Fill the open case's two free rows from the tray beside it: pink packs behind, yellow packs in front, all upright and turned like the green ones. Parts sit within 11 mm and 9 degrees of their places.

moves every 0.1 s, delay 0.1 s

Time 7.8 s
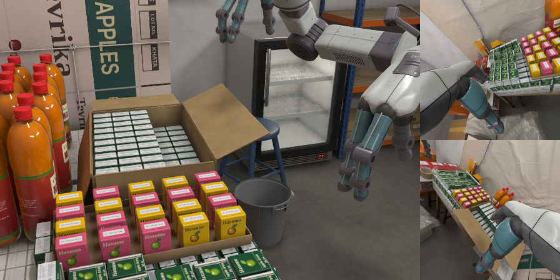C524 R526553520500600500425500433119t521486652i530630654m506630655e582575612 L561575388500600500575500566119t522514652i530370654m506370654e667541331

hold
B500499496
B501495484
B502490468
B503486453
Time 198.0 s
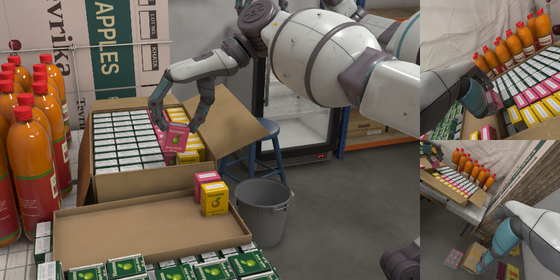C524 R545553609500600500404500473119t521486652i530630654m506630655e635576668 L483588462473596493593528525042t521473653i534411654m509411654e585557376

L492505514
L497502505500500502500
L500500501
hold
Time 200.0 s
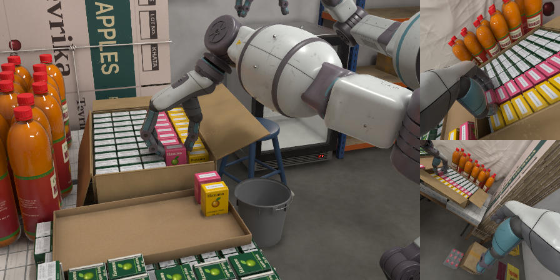C524 R545553609500600500404500473119t521486652i530630654m506630655e635575668 L481604468498600499597502526042t521473653i534411654m509411654e579563384

hold
Lt500493499i499503500m500503499
Lt500498500i500501500m500501500
Lt500501500i500499500m500499500
hold
Lt500501500i500499500m500499500
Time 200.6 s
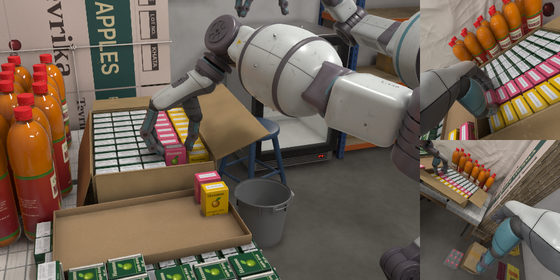C524 R545553609500600500404500473119t521486652i530630654m506630655e635575668 L481604468498600499597502526044t521475653i534410654m509410654e579563384

Li500499500m500499500
Lt500503500i500497500m500497500
hold
hold
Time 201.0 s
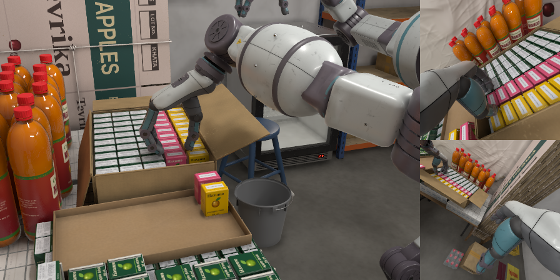C524 R545553609500600500404500473119t521486652i530630654m506630655e635575668 L481604468498600499597502526049t521477653i534408654m509407654e579563384

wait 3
L500499500
L500493500
L501487498
L507485490
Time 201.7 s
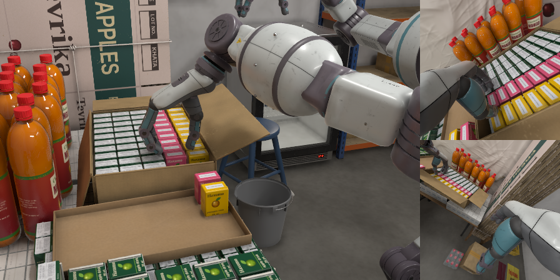C524 R545553609500600500404500473119t521486652i530630654m506630655e635575668 L481603468498600499597502526051t521478653i534407654m509406654e579562384

L514487480500499500500
L522491468500498500500e521494471
L527496461500498500500
L530498458
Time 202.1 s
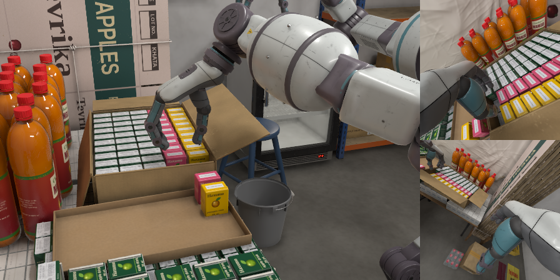C524 R545553609500600500404500473119t521486652i530630654m506630655e635575668 L489597457498600499596503527051t521478653i534407654m509406654e588560373

L529501458500498500500
L527502461e533501466
L525504465
L519507473500499499500
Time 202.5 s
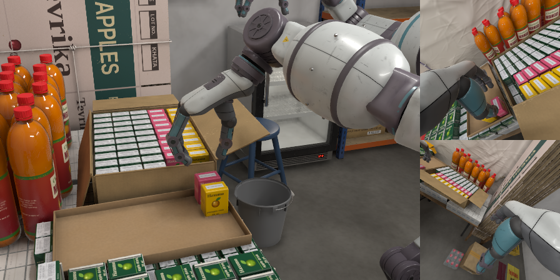C524 R545553609500600500404500473119t521486652i530630654m506630655e635575668 L499597442497600499596504529051t521478653i534407654m509406654e598561361

L512510482
L506507492
L501503498
L500500501500499500500
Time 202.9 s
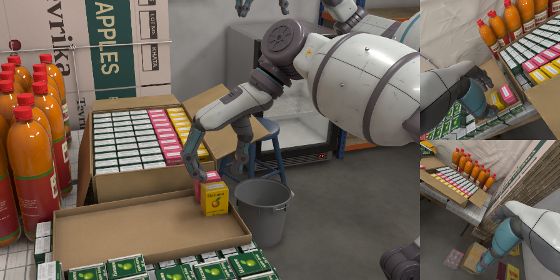C524 R545553609500600500404500473119t521486652i530630654m506630655e635575668 L505600433497600499595503530051t521478653i534407654m509406654e606564354

hold
L500500500500500500500
L499501499
L496509499
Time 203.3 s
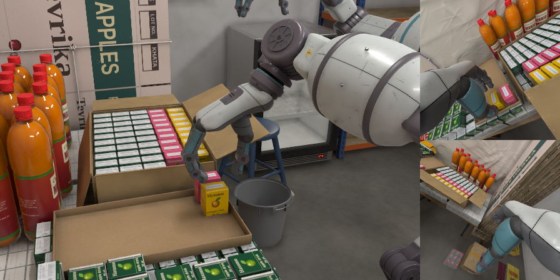C524 R545553609500600500404500473119t521486652i530630654m506630655e635575668 L505600433497600499595503531051t521478653i534407654m509406654e606564354

L493516498
L494519499
L498517500e501504499
L500510500e502502498
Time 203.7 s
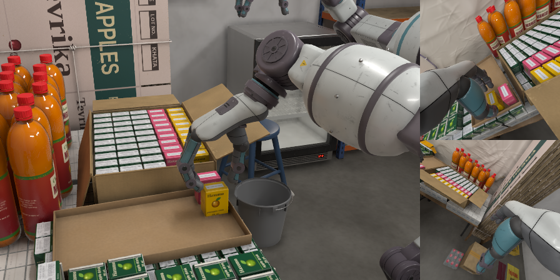C524 R545553609500600500404500473119t521486652i530630654m506630655e635575668 L503606433497600499595503531051t521478653i534407654m509406654e605567354

hold
L501500500
hold
Lt500497500i500501500m500501500
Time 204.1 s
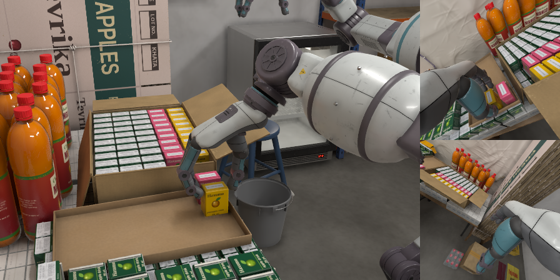C524 R545553609500600500404500473119t521486652i530630654m506630655e635575668 L504608433497600499595503531051t521478653i534407654m509406654e606567354

Lt500494500i500504500m500505500
hold
Lt500495500i500504500m500505500
Lt500498500i499500500m500501500
Lt500495499i499501500m500502499
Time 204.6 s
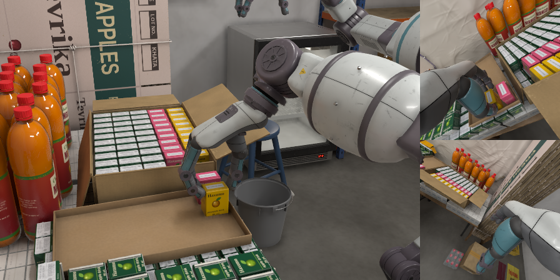C524 R545553609500600500404500473119t521486652i530630654m506630655e635575668 L503608433497600499595503531044t521474654i533409655m509410655e606567354

Lt501491498i500503499m500503498
hold
Lt500491498i500505499m500505499
hold
Lt500492499
hold
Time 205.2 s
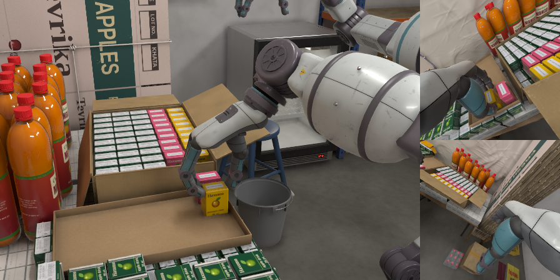C524 R545553609500600500404500473119t521486652i530630654m506630655e635575668 L503608433497600499595503531042t521472653i534410654m509410654e606567354

hold
L500490500
L500479500
L500468500
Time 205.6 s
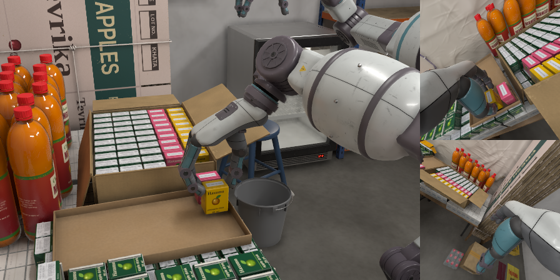C524 R545553609500600500404500473119t521486652i530630654m506630655e635575668 L503606433497600499595503531042t521473653i534410654m509410654e606567354

L499463502e498480503
L495463511500501500500
L490470522500502500500
L484483532500502500500
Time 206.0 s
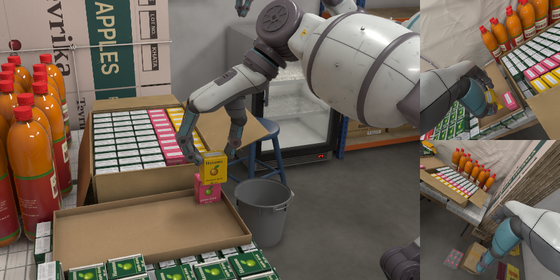C524 R545553609500600500404500473119t521486652i530630654m506630655e635575668 L501589437497600499596503529042t521473653i534410654m509410654e601558358

L481493539500502500500e472493528
L481499541500502500500e472494530
L483502537500502500500e476496527
L487506528e482500521
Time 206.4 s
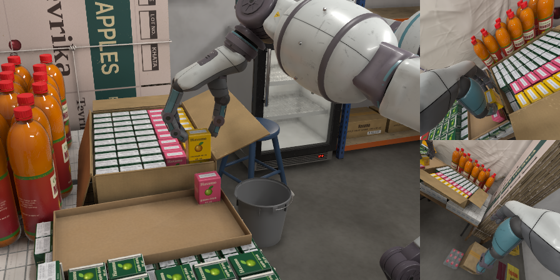C524 R545553609500600500404500473119t521486652i530630654m506630655e635575668 L494588452498600500596502527042t521473653i534410654m509410654e592556368

L491508518500501501500
L496505509500501501500
hold
hold
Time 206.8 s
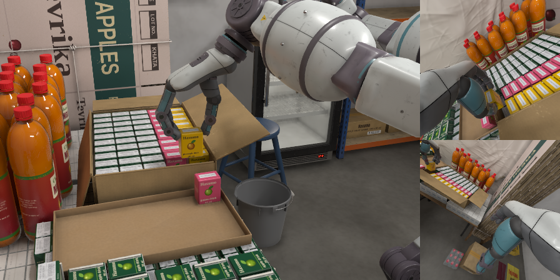C524 R545553609500600500404500473119t521486652i530630654m506630655e635575668 L491591459498600499597503525042t521473653i534410654m509410654e587557375

hold
L500512500
L499524500500499499500
L499529499
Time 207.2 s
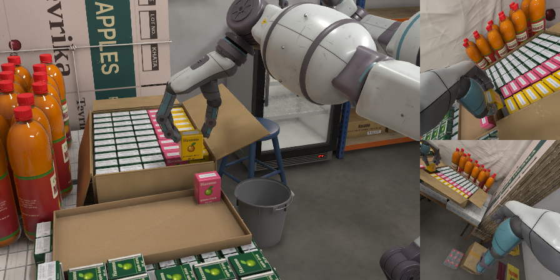C524 R545553609500600500404500473119t521486652i530630654m506630655e635575668 L491596459498600499597502526042t521473653i534410654m509410654e586560374

L500526500e499511500
L500519502e500507499
L500512504e498504502
L500505504
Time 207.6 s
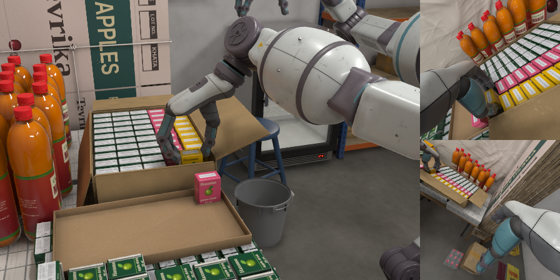C524 R545553609500600500404500473119t521486652i530630654m506630655e635576668 L491604460498600499597502526042t521473653i534410654m509410654e586563374

hold
L500500500
hold
Lt501493499i500503500m499503499
Lt500498500i500501500m500501500
Lt500501500i500499500m500499500
